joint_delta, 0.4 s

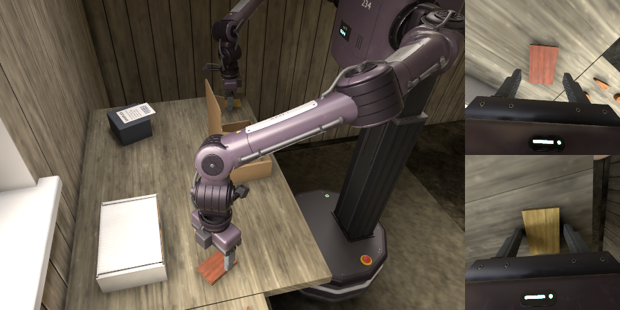R joints 65 64 -91 104 -69 -16 137, 406 -304 814, 0 0 -100, -17 -99 0, 72. L joints 91 34 -125 51 -63 21 -38, 605 371 861, 0 0 -100, -50 86 0, 72. Torso joints 760. Base. Camera 686 805 1565, -19 -72 -67, -97 25 1

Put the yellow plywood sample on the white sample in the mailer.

R500500500501500500501476 L500501500501500499501500 B500500500
